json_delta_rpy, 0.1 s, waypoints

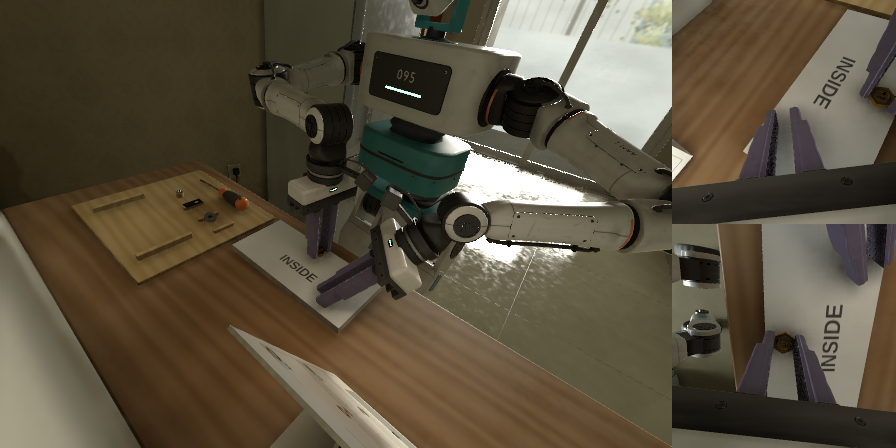R 430 71 36, -3 -1 -100, 100 -2 -3, 24. L 501 171 34, 51 -48 -71, -69 -72 0, 16. Base. Camera 773 419 438, -61 -55 -57, -72 68 11

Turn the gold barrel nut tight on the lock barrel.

{"right": {"position": {"x": 0.4, "y": 0.0, "z": 0.3}, "rotation": {"roll": -0.8, "pitch": -0.6, "yaw": -41.5}, "grip": 0.17}, "left": {"position": {"x": -1.5, "y": 1.5, "z": -7.6}, "rotation": {"roll": 0.3, "pitch": 0.6, "yaw": -0.1}}, "base": {"forward": -0.1, "left": 0.0, "turn_left": 0.0}}
